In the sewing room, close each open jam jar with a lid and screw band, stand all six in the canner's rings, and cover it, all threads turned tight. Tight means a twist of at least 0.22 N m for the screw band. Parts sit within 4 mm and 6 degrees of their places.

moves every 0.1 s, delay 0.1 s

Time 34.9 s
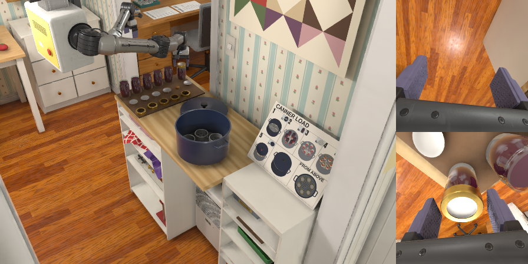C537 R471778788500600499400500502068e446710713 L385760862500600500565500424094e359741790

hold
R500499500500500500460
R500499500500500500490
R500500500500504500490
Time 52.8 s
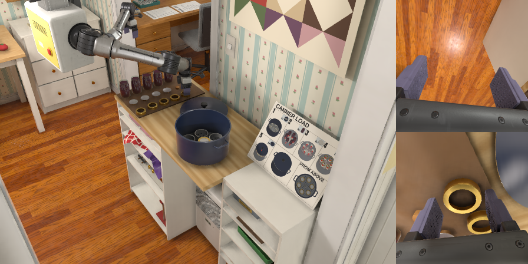C537 R478797740500600500524500403064e460712670 L385760862500600500565500424094e359741790

R501508500500501500460
R500503500500500500460
R500500500500500500460
R500498501500499500490
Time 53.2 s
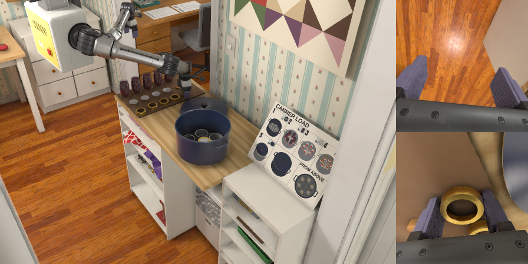C537 R478801740500600500524500403057e459714671 L385760862500600500565500424094e359741790

R497485504500492500490
R493471509500484500490
R487461520500478500500
R479459529500474500500
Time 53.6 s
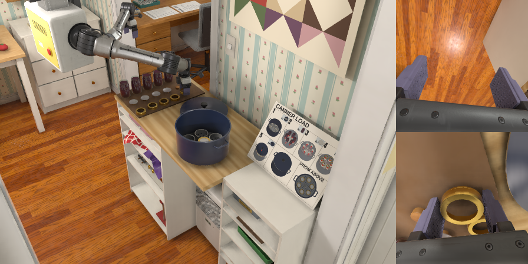C537 R476795741500600500536500407057e461711670 L385760862500600500565500424094e359741790

R474460536500471500500
R473463538500471500500
R471469540500472500500
R469475542499472500500
